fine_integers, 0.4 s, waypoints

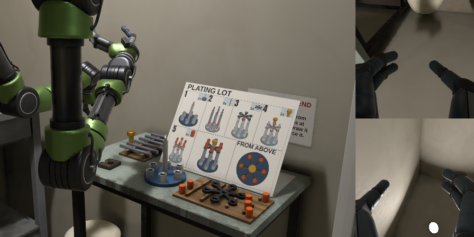R 462 63 1286, 28 83 48, -93 36 -8, 91, tips 0 -54 145, 12 54 147, -12 54 147. L 657 349 893, 37 -8 -93, 4 100 -7, 54, tips 0 34 145, 12 -37 146, -12 -37 146. Camera -467 -916 1389, 77 58 -28, 61 -80 3
46169,6349,128634,-6914,8830,10398,9099,0,-5398,14526,1151,5410,14655,-1152,5411,14655,65685,34854,89284,292,27605,-1099,5375,0,3404,14456,1152,-3681,14622,-1152,-3681,14622

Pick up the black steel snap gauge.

45203,9568,119630,-9691,13802,9065,6089,0,-3300,14436,1152,3838,14664,-1152,3838,14664,64948,32782,91203,5367,27632,-561,4513,0,3255,14533,1152,-3116,14629,-1151,-3117,14629
